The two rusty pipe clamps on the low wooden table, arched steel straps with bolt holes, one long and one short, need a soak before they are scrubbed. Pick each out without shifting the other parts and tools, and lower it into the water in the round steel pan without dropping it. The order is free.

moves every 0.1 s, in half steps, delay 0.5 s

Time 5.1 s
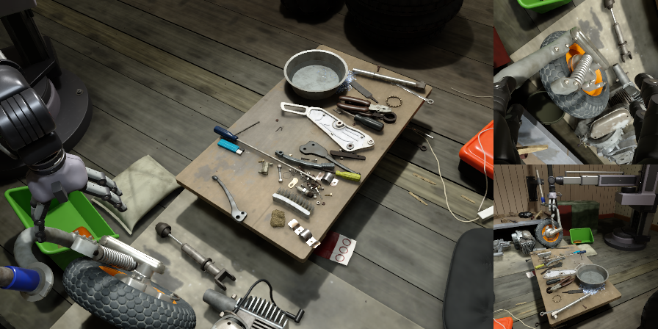C551 R413688376500600500592500539126t518426647i518574647m482574647r482426647e397626396

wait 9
R502500501
R516500509498504499500t500506500i500494500m500494500r500506500
R534500516496508498500t500512500i500489500m500489500r500511500
R554500527494512499500t500511500i500489500m500489500r500511500
R571500537494518499500t500509499i500490499m500490499r500511499
R584500541492520498500t500506500i500489500m500489500r500511500
R591498545490522497500t500505500i500489500m500489500r500511500
R594498549490522497500t500506500i500488500m500488500r500512500
R594498549490522497500t500507500i500489498m500489498r500511498
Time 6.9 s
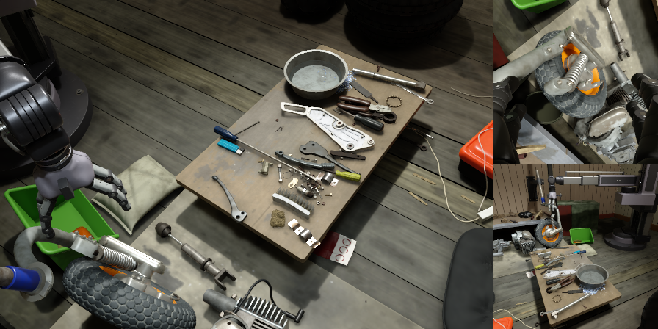C551 R416688378501600499593500536119t518432647i518568647m482567647r482432647e400626398

R592498548490522497500t500508500i500489493m500489493r500511493
R592498548490522497500t500508500i500488487m500488487r500512487
R593498546491522500500t500508498i500488486m500488486r500512486
R594496549491522500500t500509494i500489491m500489491r500511491
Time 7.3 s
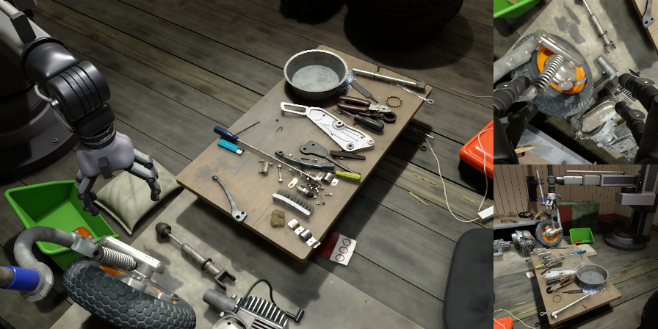C551 R434688387501600492598501522095t518443647i518554647m482554647r482446647e415626409

R592496548491522500500t500509491i500489496m500489496r500510496
R592496548491522500500t500510488i500497499m500497499r500503499
R594496549490522501500t500511489i500495499m500495499r500505499
R594494549490522501500t500509493
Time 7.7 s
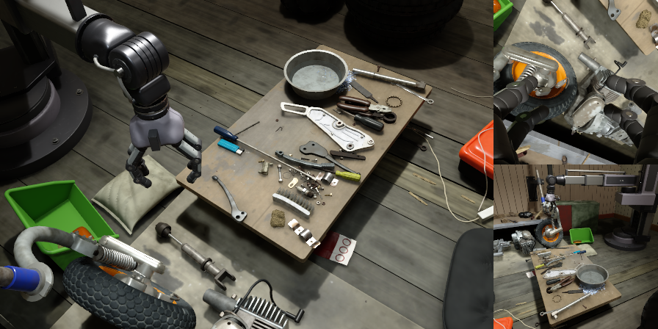C551 R454687397501599484600500505071t518452647i518538640m482538640r482462640e434626422

R594494549490522501500t500507498
R592494548490520501500i500499500m500499500r500501500
R594494549492520502500t500499502i500491497m500491497r500508497
R591494550492522502500t500502499i500500501m500500501r500500501
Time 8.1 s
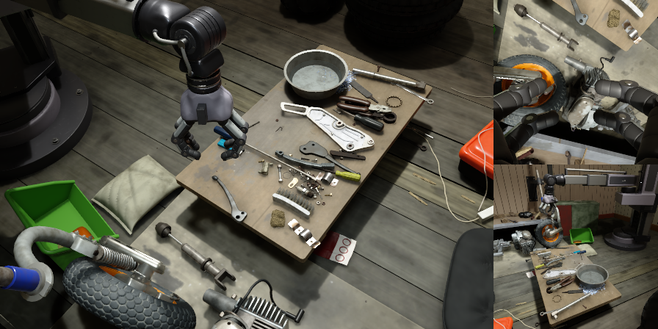C551 R475686408497597478599500488046t518464637i518526631m482526631r482474631e455626434

R592494548491522504500i500501501m500501501r500499501
R594492549491522504500i500504501m500504501r500496501
R589494546491520504500r500498500
R577494542494518503500
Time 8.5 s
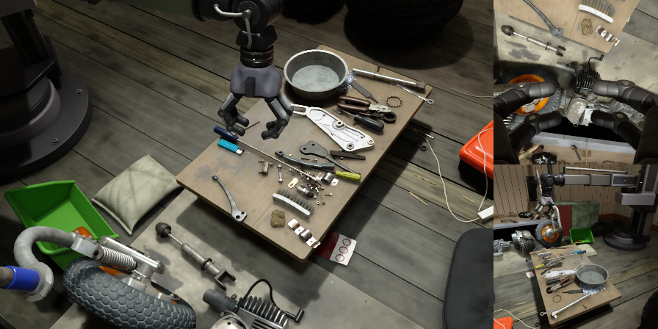C551 R496685418491595471596500472034t518474631i518524631m482524631r482476631e478626447

R560494533496514503500
R542496523497510501500
R521498511
hold
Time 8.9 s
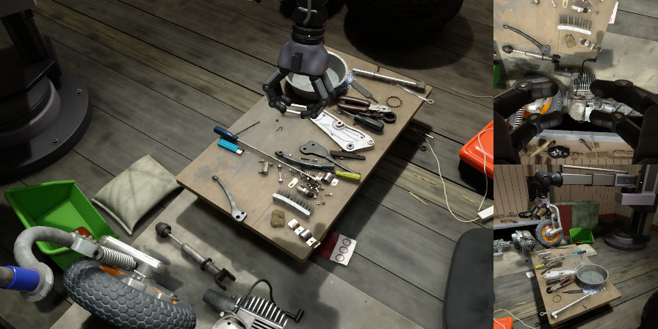C551 R516683429483593466590500456031t518476630i518523631m482523631r482477631e503626458

R500500500500500500500
hold
hold
R500504500
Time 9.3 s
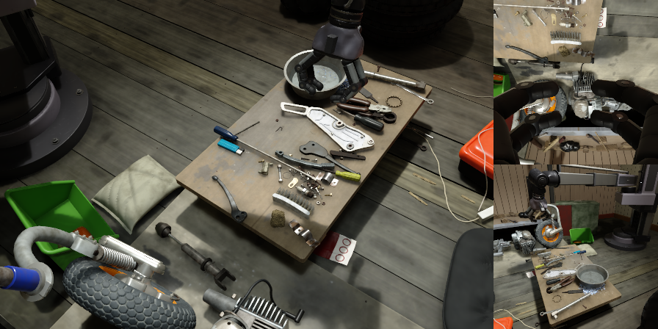C551 R529682437477591465584500446031t518476630i518523631m482523631r482476631e519626465

R500512500e500512500
R500522500e500522500
R500532500e500532500
R500540500e500540500
R500548500e499542497
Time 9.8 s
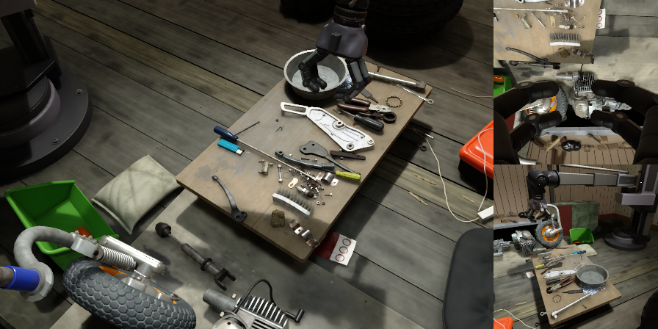C551 R530682437477591465584500446031t518476630i518523631m482523631r482476631e520626465

R500554500e497544494
R500556500e497544494
R500556500e497544496
R500552500e501544498
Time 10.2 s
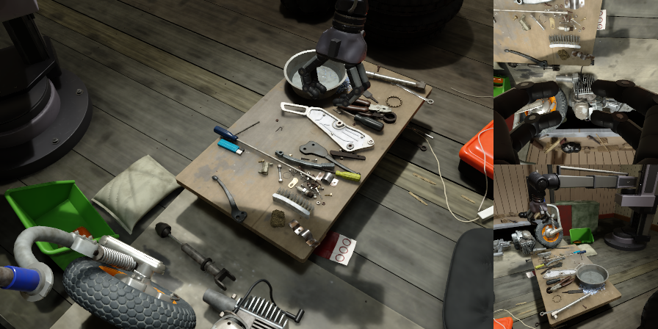C551 R530686437477591465584500446031t518476630i518523631m482523630r482476631e520631466

R500554500e501544498
R500552500e501542498
R500552500e501542498
R500552500e500542500
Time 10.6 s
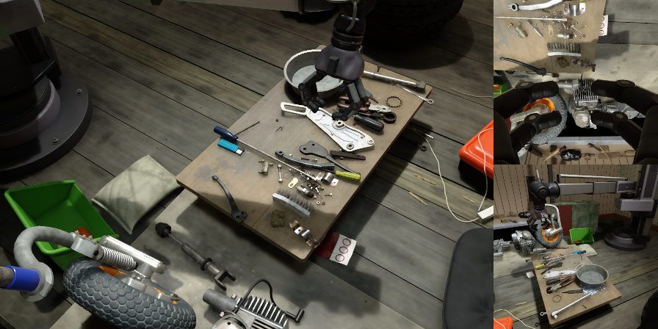C551 R530695437478591466584500446031t518476630i518523631m482523631r482476631e520640465

R500554500e500544500
R500552500e500544500
R500552500e500542500
R500554500e499542497
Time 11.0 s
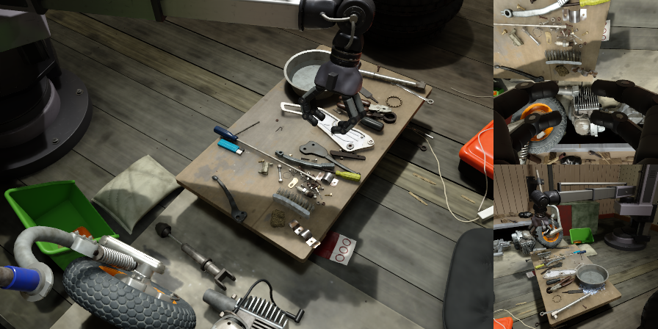C551 R530707437478591466584500446031t518476630i518523631m482523630r482476631e520651465

R500554500e499544497
R500552500e500544500
R500552500e500542500
R500554500e501544498
